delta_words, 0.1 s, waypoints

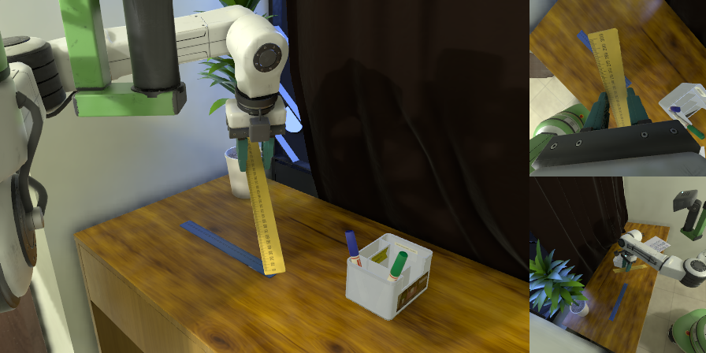R -27 325 800, -6 95 31, 98 0 19, 33. Camera 579, -1 41 91, 100 2 0

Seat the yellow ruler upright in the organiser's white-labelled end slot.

R right 21 up 22 near 10 tipaway 4 cw 6 close 6
